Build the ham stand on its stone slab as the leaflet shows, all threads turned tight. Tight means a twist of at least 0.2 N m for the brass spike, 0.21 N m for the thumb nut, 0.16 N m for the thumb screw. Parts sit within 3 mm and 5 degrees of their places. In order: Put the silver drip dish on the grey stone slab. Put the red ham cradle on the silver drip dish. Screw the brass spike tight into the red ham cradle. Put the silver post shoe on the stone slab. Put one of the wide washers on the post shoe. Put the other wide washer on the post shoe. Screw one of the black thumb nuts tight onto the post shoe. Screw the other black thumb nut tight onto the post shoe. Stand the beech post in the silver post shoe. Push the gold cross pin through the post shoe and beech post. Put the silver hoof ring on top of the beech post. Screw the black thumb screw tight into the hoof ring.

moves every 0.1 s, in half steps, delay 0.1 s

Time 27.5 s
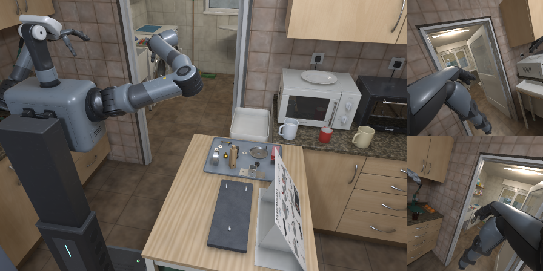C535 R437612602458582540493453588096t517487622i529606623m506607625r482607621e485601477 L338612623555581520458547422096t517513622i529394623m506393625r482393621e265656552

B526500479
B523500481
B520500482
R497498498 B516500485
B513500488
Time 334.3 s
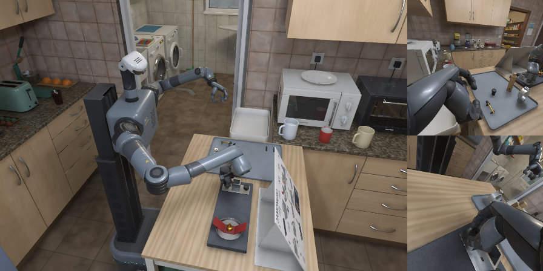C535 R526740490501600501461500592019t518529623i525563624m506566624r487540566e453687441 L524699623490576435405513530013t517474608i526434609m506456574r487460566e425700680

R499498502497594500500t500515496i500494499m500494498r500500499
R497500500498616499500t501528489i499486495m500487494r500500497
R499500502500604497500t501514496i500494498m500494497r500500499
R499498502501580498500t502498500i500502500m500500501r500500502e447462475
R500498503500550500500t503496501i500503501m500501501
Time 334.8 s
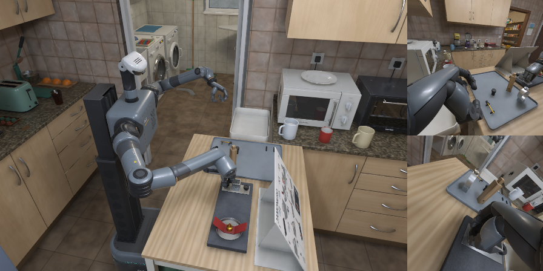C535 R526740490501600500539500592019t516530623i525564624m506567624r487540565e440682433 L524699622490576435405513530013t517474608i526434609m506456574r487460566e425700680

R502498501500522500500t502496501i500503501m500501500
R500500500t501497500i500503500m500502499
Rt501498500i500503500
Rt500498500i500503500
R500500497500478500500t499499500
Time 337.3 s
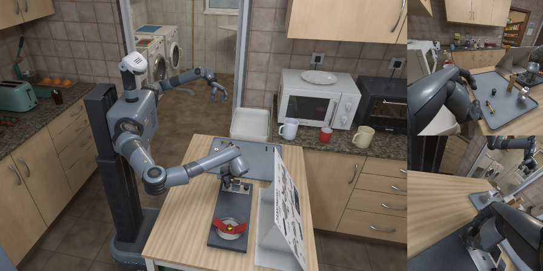C535 R526740490501600501467500595022t517528624i525567624m506566625r487541567e451686439 L524699623490576435405513530013t517474608i526434609m506456574r487460566e425700680

R499500502497572500500t501519494i499492498m500492497r500500498
R496500499497610500500t502531487i499485495m500487494r500500497e414472445
R496500499500616500500t503524492i499490497m500490496r500500498
R499500502500604500500t502505499i500498500m500497499r500500501
R500500503498592499500t502497501i500502500m500500501r500500502
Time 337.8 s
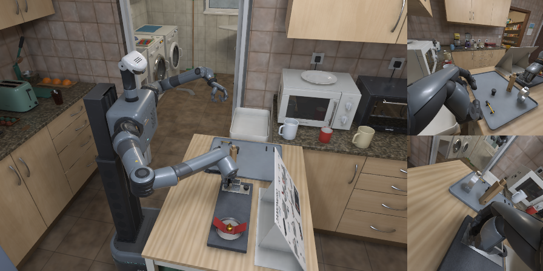C535 R526740490500600500535500593019t515531623i525565624m506566624r487541564e441682434 L524699622490576435405513530013t517474608i526434609m506456574r487460566e425700680

R500500503501560498500t502496501i500502500m500501500r500500502
R498500499501494498500t501496500i500503500m500502500
R500500497500440500500t501497500i500503500m500502499
R500500500500412500500m500501499e554540523
R500500500500396500500i500501500
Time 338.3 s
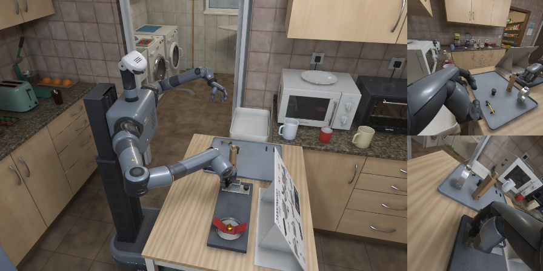C535 R526740490500600500540500592028t517525624i525569624m506569624r487541566e437679432 L524699623490576435405513530013t517474608i526434609m506456574r487460566e425700680

R500500500500386500500t499506500i500496500m500496500
R503498500500382500500
R501498498500434500500i500496500m500496500
R500500500499526502500t500501499i500501500m500501500
R497500500497592500500t501514496i500495499m500495498r500500499e431478452
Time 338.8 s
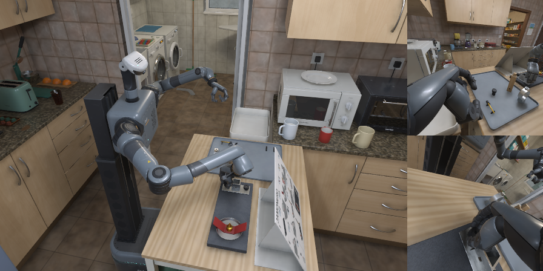C535 R526740490501600501464500593022t517527624i525565624m506566624r487541566e455688442 L525699623490576435405513530013t517474608i526434609m506456574r487460566e425700680

R496500499498616499500t502526491i499489497m500489496r500500497
R497500500500612500500t502513497i500495499m500494498r500500499
R499498502500600500500t501497501i500501500m500500501r500500501
R500500503500586500500t502496501i500502500m500501500
R499500502501530498500t501495501i500502500m500502500e485482494
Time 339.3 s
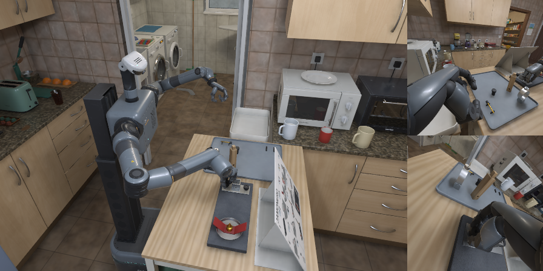C535 R526740490500600500556500583022t516528624i525566625m506567625r487541566e436681432 L524699623490575435405513530013t517474608i526434609m506456574r487460566e425700680

R498500499501462498500t501496500i500503500m500502499
R502500497500420500500m500502500
R501500498500400500500t500498500
R500500500500388500500t500506499i500497500r500500501
R500500500500382500500i500496500
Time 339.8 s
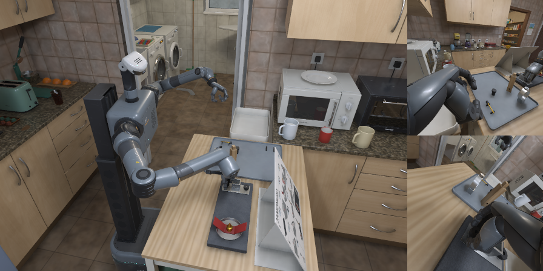C535 R526740490501600500509500600029t517524624i526569625m506570625r487541566e442683434 L524699622490576435405513530013t517474608i526434609m506456574r487460566e425700680

R502498501500402500500t500506500i500496500e576514553
R500498500499488502500t499500500i500501500m500499500
R500498500497572500500t500509497i500497499m500495498r500500499
R496500499497610500500t501522493i499491497m500489496r500500497e414474445
R496500502500612500500t503524492i499489497m500489496
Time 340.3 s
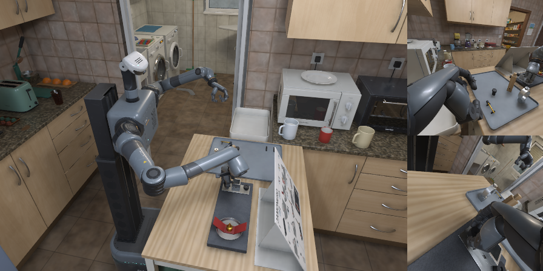C535 R526740490501600499495501600021t516529623i525566624m506567624r487541566e450687439 L525699623490575435405513530013t517474608i526434609m506456574r487460566e425700680

R498498503501590498500t503515495i499493498m500494498r500500499
R499498504501564498500t502502499i500501500m500499500r500500501
R500498503500534500500t501494501i500505501m500503501r500500502
Rt501493501m500504501
Rt501494501i500504500
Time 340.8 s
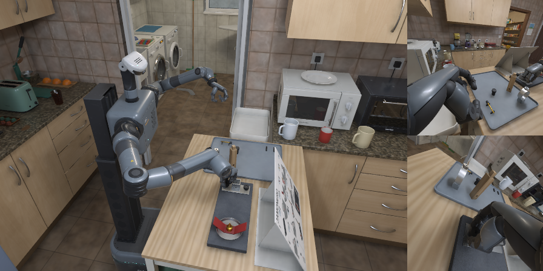C535 R526740490500600500552500585025t516527623i525568625m506568624r487541566e435680431 L524699623490576435405513530013t517474608i526434609m506456574r487460566e425700680

Rt501497500
R500500500500492500500
R500500497500456500500t500501500
R500500497500422500500i500499500e554520523
R501500498500406500500
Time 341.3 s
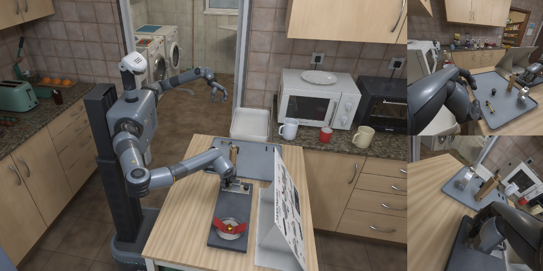C535 R526740490501600500533500594031t517523624i526571624m506571625r487541566e438682432 L524699623490576435405513530013t517474608i526434609m506456574r487460566e425700680

R502500501500402500500t500504500i500497500m500497500
R502498501502402501500t500506500i500496500m500495500
R500498500499422502500i500496500m500495500
R500500500499500502500t500504500i500496500m500495500e505496503
R497500500499576502500t500507498m500497499e441482459
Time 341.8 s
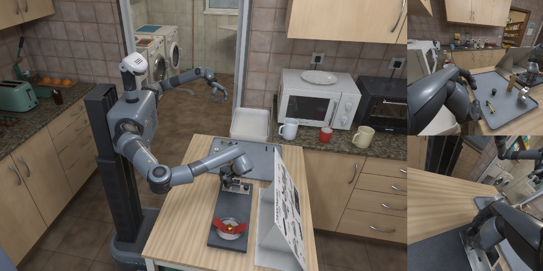C535 R526740490501600500460500591023t518527624i525566625m506566625r487541566e456688442 L525699623490576435405513530013t517474608i526434609m506456574r487460566e425701680

R496500499500610500500t501520493i499492497m500492496r500500498
R496500499498614499500t502517495i499493498m500493497
R499500502500604500500t502503500i500498500m500498500r500500499
R500500503500594500500t501496501i500501500m500500501r500500501
R499500502501556498500t501496501i500502500m500501500e469472488
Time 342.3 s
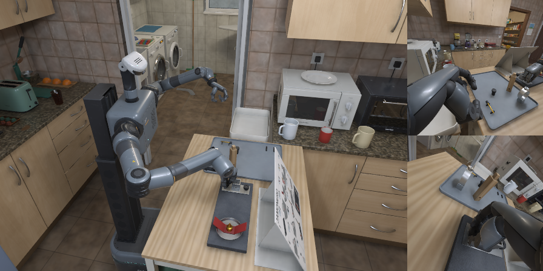C535 R526740490500600500551500586021t516529624i525566625m506566625r487541565e438681432 L524699623490575435405513530013t517474608i526434609m506456574r487460566e425700680

R497500500501486498500t501496500i500503500m500502500
R500502497500434500500t501497500i500503500m500502499r500500501
R501500498500406500500t500496500i500503500m500503500
R500500500500392500500t499503500i500499500m500499500
R500500500502384501500t499507500i500495500m500499500
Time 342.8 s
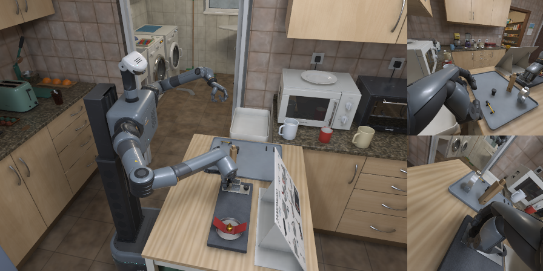C535 R526740490501600500517500598030t517523624i526570625m506570625r487541566e441682433 L524699622490576435405513530013t517474608i526434609m506456574r487460566e425700680

R500498500500384500500e590522560
R502498501499452502500i500495500
R500498503499544502500t500507498i500499499m500496499
R497500500497602500500t501518494i500494498m500491497r500500497e422478448
R496500499498616499500t502523492i499492497m500490496
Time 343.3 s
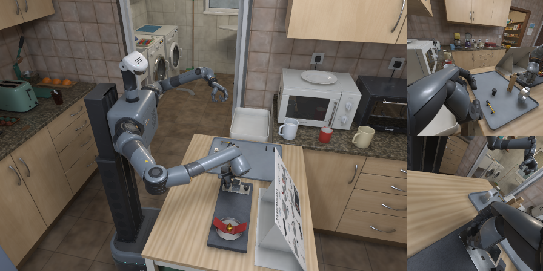C535 R526740490500600500486500599021t516528624i525565624m506567624r487541566e452686440 L525700623490575435405513530013t517474608i526434609m506456574r487460566e425700680

R499498502500608500500t502509498i500496499m500497499r500500499
R500500503500598500500t502497501i500500501m500501500r500500502
R500500503500580500500t502496501i500501500m500502500e457466482
R499500502501516498500t501496500i500502500m500503500
R500500497501450498500t500496500i500502500m500503500
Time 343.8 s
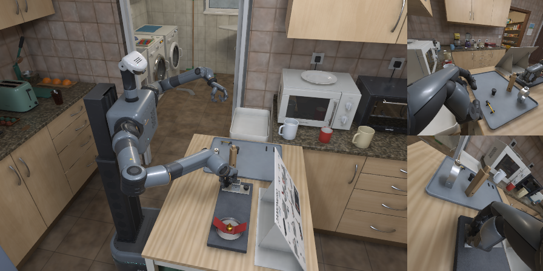C535 R526740491500600500564500577024t517527624i525566625m506569624r487541566e434678431 L524699623490575435405513530013t517474608i526434609m506456574r487460566e425700680

R501500496500414500500t500495500i500504500m500504500
R501500498500396500500t500495500
R502500501500386500500t500507499i500499500m500495500
R502498501502382501500i500499500e591528558
R500498500502416501500i500501500m500495500
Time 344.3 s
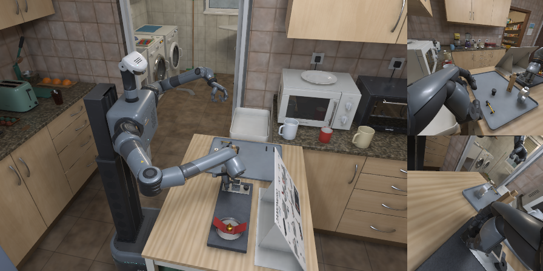C535 R526740490501600500484500599027t517526624i526569625m506570625r487541566e448685437 L524699623490576435405513530013t517474608i526434609m506456574r487460566e425700680

R499498502499506502500t500499500i500501500m500495500
R496500502497582500500t500504499i500497500m500498500e438482457
R494500501498612499500t501518495i499490498m500493497r500500498
R497500500500612500500t501513497i500494499m500496498r500500499
R499500502500600500500t501500500i500503500m500499500r500500501
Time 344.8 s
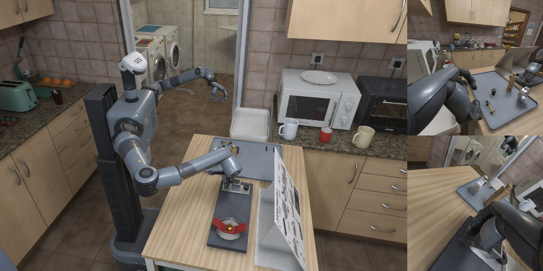C535 R526740490501600499521501598020t516530623i525565624m506567625r487541565e444683435 L524699622490576435405513530013t517474608i526434609m506456574r487460566e425700680

R500500503500588500500t501496500i500505500m500501500r500500501
R500500503501546498500t501495501i500505501e475476490
R498500499501480498500t501496500i500504500m500502499
R500500497500434500500i500501500m500501500e531532512
R501500498502408501500i500499500m500501500
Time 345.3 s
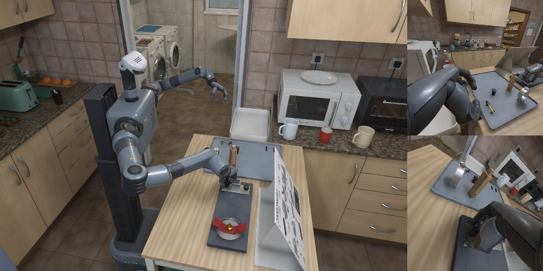C535 R526740490501600499551500586029t517525624i526571625m506569625r487541566e435677431 L524699623490576435405513530013t517474608i526434609m506456574r487460566e425700680

R501500498502392501500t499502500m500499500r500499501
R500500500500384500500t499505500i500495500m500495500
R500500500500384500500i499494500
R500498500499452502500t500504500i499494500m500499500
R500498500497544500500t500507498i500497499m500496498r500500499e470486477
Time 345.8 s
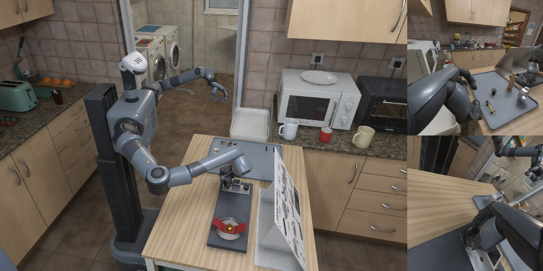C535 R526740490501600501460499591023t517527624i525566625m506566625r487540567e454688442 L525699623490576435405513529013t517474608i526434609m506456574r487460566e425700680

R497500498497600500500t501521493i499492497m500491496r500500497
R496500499500616500500t503527491i499489496m500488495
R499498502500600500500t502510498i500495499m500494498r500500499
R499498502500574500500t502497501i500500501m500500501r500500502
R499500502500544500500t502496501i500501501m500501500
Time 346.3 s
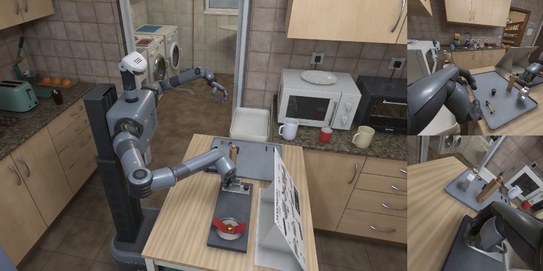C535 R526740490500600500540500591020t516529623i525565624m506566625r487540565e439683433 L524699623490576435405513530013t517474608i526434609m506456574r487460566e425700680

R499500502501518498500t501496500i500502500m500502500
Rt501497500i500503500m500503500
Rt500497500i500504500m500503500
hold
hold
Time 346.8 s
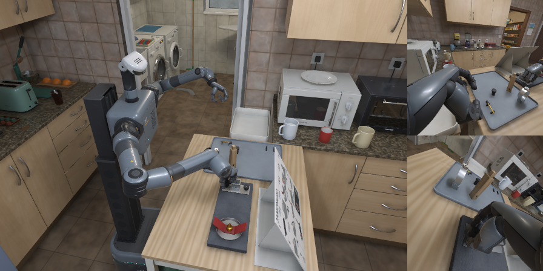C535 R526740490501600501552499585029t517524624i525569625m506570625r487540566e435681431 L524699623490576435405513530013t517474608i526434609m506456574r487460566e425700680

R498500499500472500500
R500498497500432500500
R501498498500410500500e564526530
R503500500500404500500t500503500i500497500m500498500
R502500501499402502500t500507500i499493500m500494500
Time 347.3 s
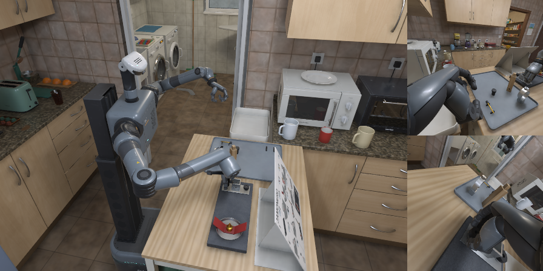C535 R526740490501600500506500600030t517523624i526570625m506570625r487540566e443684434 L524699622490576435405513530013t517474608i526434609m506456574r487460566e425700680

R500498500499404502500
R500498500499466502500t500505500m500495500e530500521
R500500500497552500500t500508497i500496498m500497498
R497500500498602499500t500517495i499492497m500495497r500500497
R496500499500614500500t501517495m500494497e410468447
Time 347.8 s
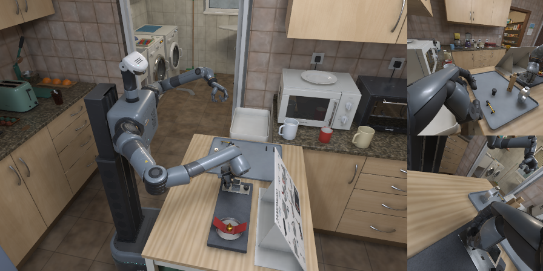C535 R526740490500600499487501599020t517528624i525564625m506566625r487540566e452687440 L525699623490575435405513530013t517474608i526434609m506456574r487460566e425700680

R499498502500608500500t502507499i500497500m500497500r500500499
R502500501500598500500t502498501i500500501m500499501r500500502
R502500501501578498500t502497501i500501500m500500501
R498500499501516498500t501497501i500502500m500501500
R500502497500450500500t501497500i500503500m500502500
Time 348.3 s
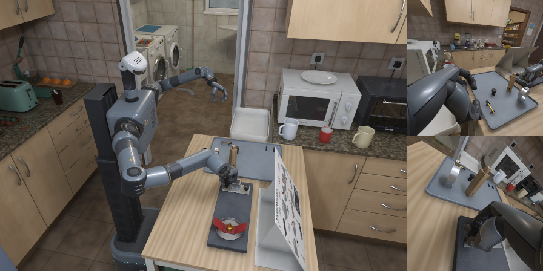C535 R526740491500600500564500577023t517527624i525565625m506567626r487540566e434679431 L524699623490575435405513530013t517474608i526434609m506456574r487460566e425700680

R501502498500414500500t500496500i500504500m500503499
R500500500502398501500t500497499i501505499m500504499
R498498499502388501500t499505499i500496499m500496499r500500501e583530545
R500498500500382500500t500513497i499491498m500493498r500501500
R502498501500418500500t502523494i499486497m500488496r500500498
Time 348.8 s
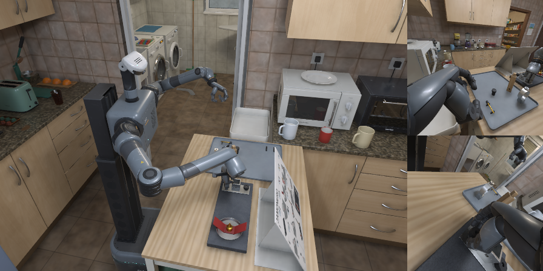C535 R526740490501600500483500599026t517526624i525567625m506568625r487540567e448686437 L524699623490576435405513530013t517474608i526434609m506456574r487460566e425700680

R500500500499506502500t503530489i499484495m500485494r500500497
R499500502497584500500t503534486i499484495m500485494r500500497e438482457
R499498502498614499500r500500497
R500500503500612500500t501520493i499491497m500491497r500500499e417462455
R503500502500602500500t501503499i500499499m500498499r500500501
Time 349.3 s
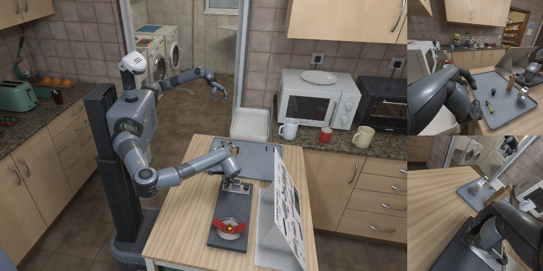C535 R526740490501600499521500598017t517531623i525563624m506566624r487540562e444684435 L524699622490576435405513530013t517474608i526434609m506456574r487460566e425700680

R503500500500592500500t501498500i500501500m500500499r500500502
R503500500501542498500t501498500i500501500m500501500
R501500498501472498500t500498500i500501500m500501500
R501500496500426500500t500498500i500502500m500502500
R500500497502402501500
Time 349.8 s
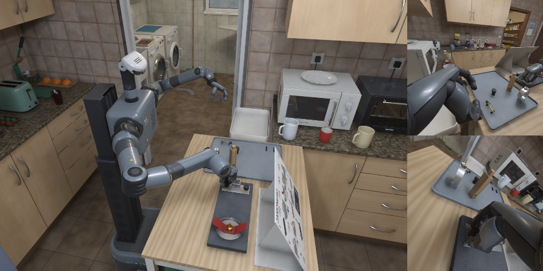C535 R526740490501600499549500587024t518527623i525567625m506568624r487540564e435679431 L524699623490576435405513530013t517474608i526434609m506456574r487460566e425700680

R500500500502388501500t499502500m500498500r500500503e579532540
R499500502502382501500i500499500m500499500
R499498502499392502500t500513497i500494499m500495499r500501500
R499498502499470502500t502523492i499488497m500490496r500500497
R498498503499558502500t503532487i499484495m500485494e456488469
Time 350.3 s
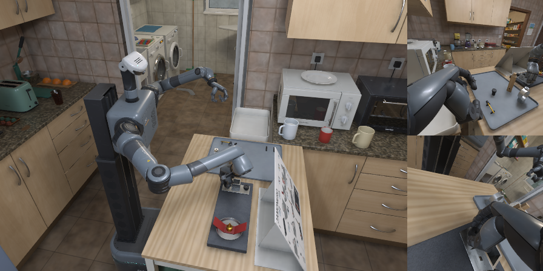C535 R526740490501600500460501592020t517529623i525565624m506567624r487541566e455687442 L525699623490576435405513529013t517474608i526434609m506456574r487460566e425700680

R496498502500606500500i499486495r500500497
R496498502500614500500t502523491i499489496m500489496e415460451
R499498504500606500500t502508498i500496499m500496499r500501500
R500500503500594500500t502499500i500501500m500499500r500500502
R502500501501568498500t502499500i500502500m500501500
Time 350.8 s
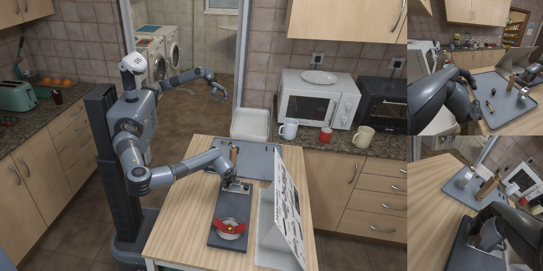C535 R526740490500600499548501588020t516530623i525565624m506567624r487541563e438680432 L524699623490575435405513530013t517474608i526434609m506456574r487460566e425700680

R500500500501504498500t501499500i500502500m500502500
R498500499502446501500t501499499i500502500e525528510
R501500498502412501500t500499500m500501499
R501500498502396501500
R500500500500386500500t499502501i500496501m500496501r500499502
